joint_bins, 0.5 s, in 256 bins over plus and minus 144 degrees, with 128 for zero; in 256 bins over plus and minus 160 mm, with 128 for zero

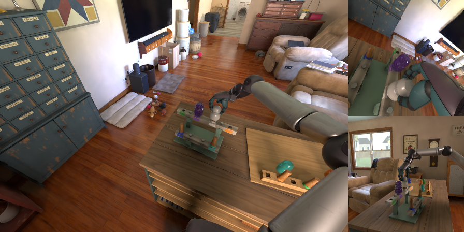R joints 23 54 68 67 -26 55 -40, 638 206 237, 0 1 -100, 38 92 1, 40, tips 14 19 124, 24 73 125, 6 75 126, -10 42 56, -22 42 51. Torso joints 624. Base. Camera 20 188 735, 66 30 -69, 41 -91 0

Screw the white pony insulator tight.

107 111 96 137 118 117 189 68 129 127 128 128 128 128 128 128 128 128 128 128 128 128 128 128 128 128 128
